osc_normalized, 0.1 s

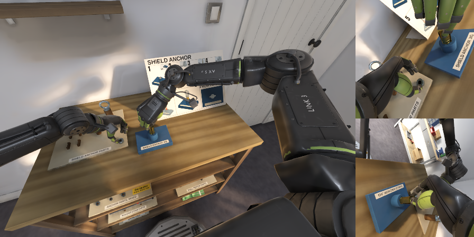R 463 -32 105, 25 25 -94, -58 82 7, 0, tips 16 39 124, 16 54 125, 7 44 68, -10 41 60, -22 40 55. L 508 96 45, -1 -1 -100, -84 54 0, 38, tips 15 -20 124, 24 -73 125, 6 -73 125, -10 -40 66, -22 -39 59. Base. Camera 100 -27 499, 66 -23 -71, -33 -94 0

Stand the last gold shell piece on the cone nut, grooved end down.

[-0.004, 0.009, 0.000, 0.000, 0.000, 0.000, 1.00, -0.006, -0.013, 0.006, 0.000, 0.006, 0.006, 0.000, 0.000, 0.000, 0.000, 0.000, 0.000, 0.000, 0.000, 0.000, -0.014, 0.018, -0.037, 0.000, 0.000, 0.000, 0.21, 0.000, 0.000, 0.000, 0.000, 0.000, 0.000, 0.000, 0.000, 0.000, 0.000, 0.000, 0.000, 0.000, 0.000, 0.000, 0.000, 0.000, 0.000]
